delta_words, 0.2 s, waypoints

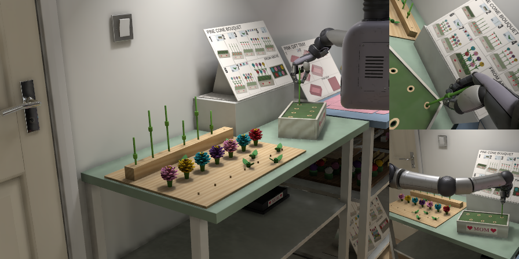R 401 379 1984, -7 100 0, -93 -6 35, 6, tips 13 28 104, 20 47 106, 5 45 105, -9 35 50. Base. Camera 1311, -1 27 96, 100 5 0

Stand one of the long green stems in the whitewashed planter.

R down 1 close 6t501501499i500498500m500499500r500500501 B500500500
